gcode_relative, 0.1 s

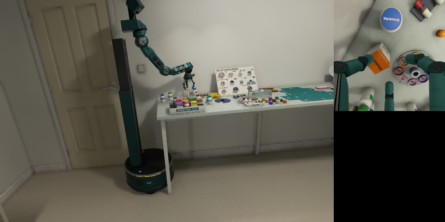R 512 201 959, 0 0 -100, 9 -100 0, 70, tips 0 -43 153, 38 22 153, -38 22 152. Base. Camera 169 -1840 1396, 4 95 -31, 99 -7 -9

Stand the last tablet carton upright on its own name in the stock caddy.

G91 G1 X-0.4 Y3.8 Z0.0 A-0.1 B-0.2 C0.4 S70.1
